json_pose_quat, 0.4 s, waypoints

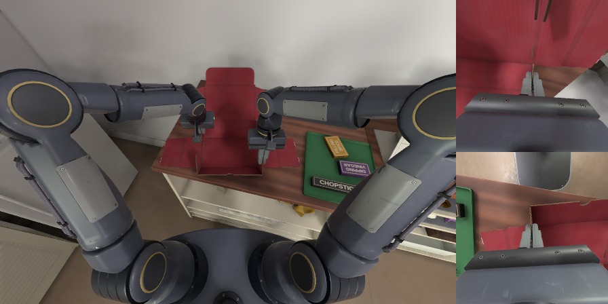R 384 -119 871, -19 0 -98, 0 100 0, 2. L 529 105 863, 34 0 -94, 0 100 0, 2. Base. Head 0 55. Camera 44 0 1406, 57 0 -82, 0 -100 0
{"right": {"position": [0.384, -0.119, 0.871], "rotation": [0.097, -0.002, -0.995, 0.000], "gripper": 0.002}, "left": {"position": [0.529, 0.105, 0.863], "rotation": [0.172, 0.000, 0.985, 0.000], "gripper": 0.002}, "base": [0.000, 0.000, 0.000], "head": [0.002, 0.960]}

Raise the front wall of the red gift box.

{"right": {"position": [0.404, -0.119, 0.870], "rotation": [0.233, -0.004, -0.973, -0.001], "gripper": 0.000}, "left": {"position": [0.511, 0.106, 0.854], "rotation": [0.313, 0.000, 0.950, -0.001], "gripper": 0.000}}
